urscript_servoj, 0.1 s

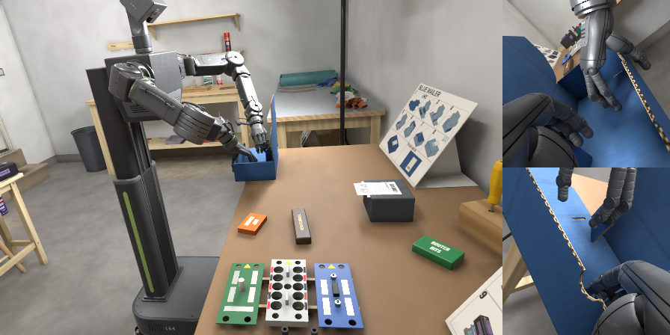R joints 66 31 -108 120 24 -67 80, 373 -20 879, -10 -4 -99, 89 45 -11, 67, tips 13 3 106, 18 82 106, 2 83 104, -10 79 102, -23 80 90. L joints 90 47 -134 109 1 5 68, 427 100 910, 7 -23 -97, -27 93 -24, 43, tips 13 -11 105, 18 -67 106, 3 -67 105, -10 -67 103, -23 -69 92. Torso joints 814. Base. Camera 619 -1187 1360, -16 91 -38, 99 14 -10
servoj([1.1504, 0.5447, -1.8900, 2.0903, 0.4272, -1.1671, 1.3954]) # right
rq_move(43) # right
set_thumb([0.013, 0.003, 0.106]) # right
set_index([0.018, 0.082, 0.106]) # right
set_middle([0.002, 0.083, 0.104]) # right
set_ring([-0.010, 0.079, 0.102]) # right
set_little([-0.023, 0.080, 0.090]) # right
servoj([1.5737, 0.8277, -2.3341, 1.8947, 0.0216, 0.0896, 1.1833]) # left
rq_move(118) # left
set_thumb([0.013, -0.011, 0.105]) # left
set_index([0.018, -0.067, 0.106]) # left
set_middle([0.003, -0.067, 0.105]) # left
set_ring([-0.010, -0.067, 0.103]) # left
set_little([-0.023, -0.069, 0.092]) # left
set_torso([0.814])
set_base([0.000, 0.000, 0.0000])

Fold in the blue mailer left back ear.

servoj([1.1518, 0.5258, -1.8967, 2.0468, 0.4864, -1.1538, 1.3674]) # right
rq_move(50) # right
set_thumb([0.013, 0.004, 0.106]) # right
set_index([0.018, 0.081, 0.106]) # right
set_middle([0.003, 0.081, 0.105]) # right
servoj([1.7606, 0.8641, -2.4843, 1.9972, 0.0147, 0.1288, 1.2096]) # left
set_thumb([0.013, -0.012, 0.105]) # left
set_middle([0.004, -0.068, 0.105]) # left
set_little([-0.023, -0.070, 0.092]) # left
set_torso([0.813])
